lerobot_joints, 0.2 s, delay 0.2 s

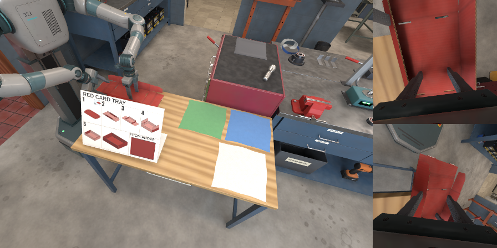R joints 85 37 -114 126 -117 35 -97, 451 -7 865, 3 59 -81, -26 79 56, 79. L joints 75 23 -94 93 76 -81 81, 603 77 815, 0 0 -100, -17 98 0, 80. Torso joints 727. Base. Camera 1264 -616 1650, -21 59 -78, 90 43 8
{"right_j1.pos": 84.9, "right_j2.pos": 37.0, "right_j3.pos": -114.2, "right_j4.pos": 126.1, "right_j5.pos": -117.2, "right_j6.pos": 35.2, "right_j7.pos": -96.6, "right_grip.pos": 62, "left_j1.pos": 75.5, "left_j2.pos": 23.5, "left_j3.pos": -94.4, "left_j4.pos": 92.8, "left_j5.pos": 76.0, "left_j6.pos": -80.6, "left_j7.pos": 81.1, "left_grip.pos": 62, "t1.pos": 726.8, "forward.pos": 0.0, "left.pos": 0.0, "turn_left.pos": 0.0}

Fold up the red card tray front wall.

{"right_j1.pos": 89.0, "right_j2.pos": 41.0, "right_j3.pos": -117.5, "right_j4.pos": 126.8, "right_j5.pos": -111.4, "right_j6.pos": 31.7, "right_j7.pos": -102.7, "right_grip.pos": 62, "left_j1.pos": 75.2, "left_j2.pos": 23.3, "left_j3.pos": -94.5, "left_j4.pos": 92.5, "left_j5.pos": 75.8, "left_j6.pos": -80.4, "left_j7.pos": 81.5, "left_grip.pos": 62, "t1.pos": 724.3, "forward.pos": -0.1, "left.pos": 0.0, "turn_left.pos": 0.0}
